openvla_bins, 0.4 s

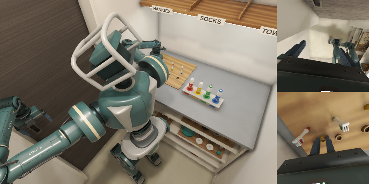R 160 -249 1376, 8 64 77, 71 51 -49, 19. L -531 184 813, 9 64 76, 72 -57 40, 110. Base. Camera 943, -9 -64 -76

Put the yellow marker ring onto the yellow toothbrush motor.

156 133 76 127 127 127 25 128 128 128 128 128 128 255 128 128 128
